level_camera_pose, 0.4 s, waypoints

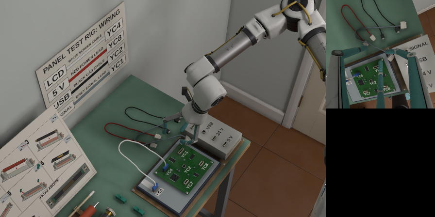R 60 1368 995, -29 94 15, 96 29 1, 54, tips 0 -51 199, 21 12 199, -21 12 199. Base. Camera 1437, 0 78 63, 100 0 0
R515842499471594515596529501054t500500500i500500500m500500500 B500500500

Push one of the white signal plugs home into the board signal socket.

R514843503490599512598507520053i499500500
